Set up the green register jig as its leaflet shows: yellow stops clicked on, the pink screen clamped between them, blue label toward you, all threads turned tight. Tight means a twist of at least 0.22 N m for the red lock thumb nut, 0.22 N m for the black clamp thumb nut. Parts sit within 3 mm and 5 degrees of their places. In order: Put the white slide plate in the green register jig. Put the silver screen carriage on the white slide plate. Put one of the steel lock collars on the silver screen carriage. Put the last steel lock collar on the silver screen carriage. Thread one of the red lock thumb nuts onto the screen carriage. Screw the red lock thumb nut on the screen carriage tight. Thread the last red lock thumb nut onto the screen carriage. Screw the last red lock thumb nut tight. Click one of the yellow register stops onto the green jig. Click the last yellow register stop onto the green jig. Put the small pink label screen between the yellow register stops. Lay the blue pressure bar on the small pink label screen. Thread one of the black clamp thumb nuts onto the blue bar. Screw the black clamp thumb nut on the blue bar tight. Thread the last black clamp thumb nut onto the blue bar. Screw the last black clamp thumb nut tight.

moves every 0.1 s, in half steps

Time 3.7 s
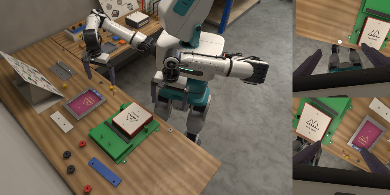C549 R438687453500600500407500536128e431637525 L523683406500600500407500536128e597624396

hold
L514500499
L539500495
L565500491
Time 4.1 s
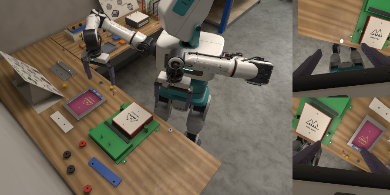C549 R438687453500600500407500536128e431637525 L528683406500600500407500536128e601625395

L585500491
L597500490e597508496
L603500489e602510502
L605498489
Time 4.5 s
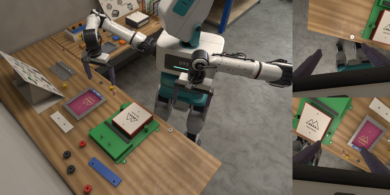C549 R438687453500600500407500536128e431637525 L550683403499600500407499536128e621627394

L605498489
L607500489
L607500489
L605500487e594534534
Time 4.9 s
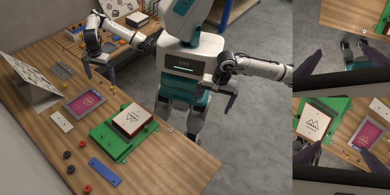C549 R438687453500600500407500536128e431637525 L573683400499600500407499536128e644634397

L605500487
L605498489
L605498489
L597500488
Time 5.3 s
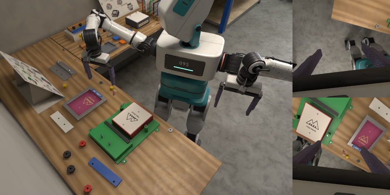C549 R438687453500600500407500536128e431637525 L596683398499600500407499536128e663644407

L583500489
L573498490e543524544
L563498491e538506549
L555498494e532498549
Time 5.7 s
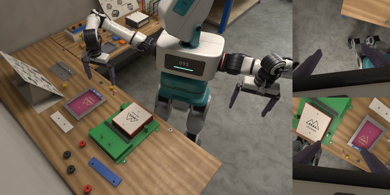C549 R438687453500600500407500536128e431637525 L612683396499600500407499536128e674650417

L541500495e521498536
L518500498e509498517
hold
hold
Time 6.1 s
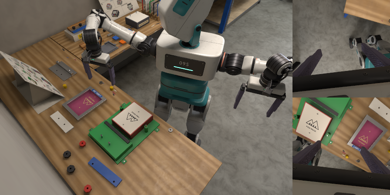C549 R438687453500600500407500536128e431637525 L615683395500600500407500536128e677650422

L500500500
hold
R496500500500502500500
R490500501498508500500
R484500503496514500500
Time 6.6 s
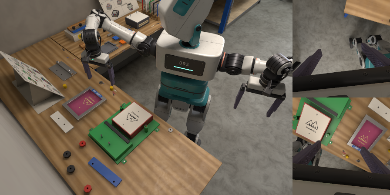C549 R437687453500600500408500538128e430638526 L615683395500600500407500536128e677650422

R476500504496520498500e501510512
R467502505496526498500e503508516
R463502507494532498500e501516518
R459506509494536498500e499522518
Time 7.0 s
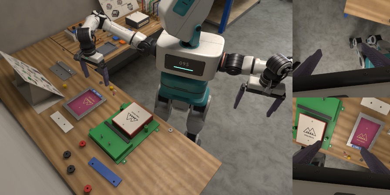C549 R431687454502600496417504555128e430641529 L615683395500600500407500536128e677650422

R453510510494538496500e499522516
R451512510495542494500
R449516512495546494500
R449520512497548494500e495536512
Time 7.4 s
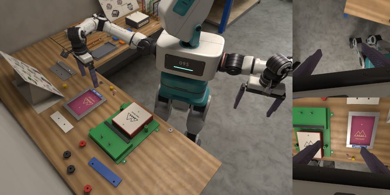C549 R420690456504599490439511579128e430648533 L615683395500600500407500536128e677650422

R449524510497548492500e494534505
R449530508499548490500e492536501
R451534506501550490500e492540499
R455538504503550490500e491540493
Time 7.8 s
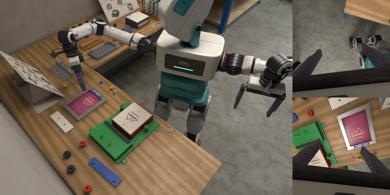C549 R409696458508599486474515595128e428656534 L615683395500600500407500536128e677650422

R458538499503546492500e489536487
R460538495505544492500e489532485
R464536493507544493500e488526479
R466534493506542495500e488522475
